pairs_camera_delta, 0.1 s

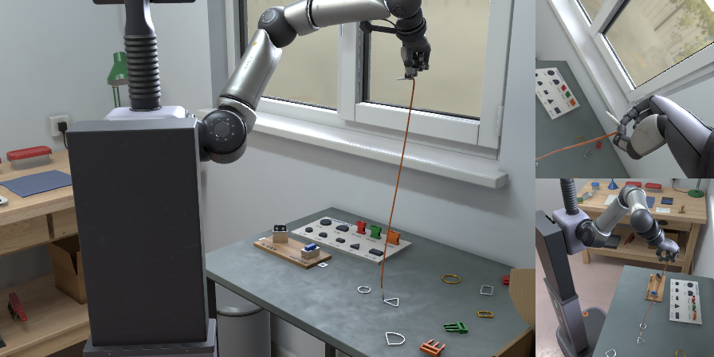R 321 -219 1371, 3 95 31, 55 -28 79, 0, tips 14 33 91, 16 44 92, 5 38 52, -9 37 47. Base. Camera 742, -2 -95 -31

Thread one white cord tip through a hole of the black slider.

position x=-1 y=+1 z=-1 rotation rx=-0.4 ry=-0.1 rz=+0.3 grip=+1 thumb thumb_x=+3 thumb_y=+18 thumb_z=-12 index index_x=+4 index_y=-17 index_z=-13 middle middle_x=+0 middle_y=+1 middle_z=-1 ring ring_x=+0 ring_y=+0 ring_z=+0 | base forward=+0 left=+0 turn_left=+0.0
